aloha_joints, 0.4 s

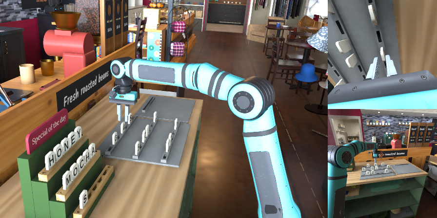R joints 2 16 79 0 85 64, 820 -30 86, 0 1 -100, 91 41 0, 20. Base. Camera -20 912 624, 52 -77 -36, -82 -57 5
[0.041, 0.277, 1.386, 0.005, 1.477, 1.110, 0.18, 0.000, 0.000, 0.000]

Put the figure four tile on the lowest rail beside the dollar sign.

[0.039, 0.279, 1.385, 0.002, 1.474, 1.111, 0.18, 0.000, 0.000, 0.000]
